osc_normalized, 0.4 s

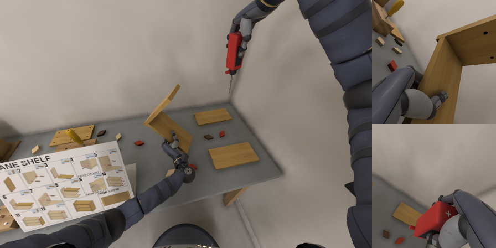R 608 -166 513, 0 0 -100, 98 21 0, 35, tips 8 26 123, 23 74 126, 6 78 125, -13 66 121, -28 71 109. L 570 70 122, 99 -13 1, -13 -99 -5, 0, tips 35 -46 119, 19 -63 126, 4 -46 119, -11 -50 118, -27 -53 108. Base. Head 0 47. Camera 131 -1 672, 68 0 -73, 0 -100 0

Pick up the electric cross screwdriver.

[0.000, 0.000, 0.000, 0.000, 0.000, 0.000, 0.59, 0.011, 0.006, -0.002, 0.000, -0.008, -0.007, 0.000, 0.000, 0.000, 0.000, 0.030, 0.006, 0.000, 0.000, 0.000, 0.030, 0.023, 0.029, 0.210, 0.030, 0.042, 1.00, 0.000, 0.000, 0.000, 0.000, 0.000, 0.000, 0.000, 0.000, 0.000, 0.000, 0.000, 0.000, 0.000, 0.000, 0.000, 0.000, 0.000, 0.000, 0.000, 0.000]
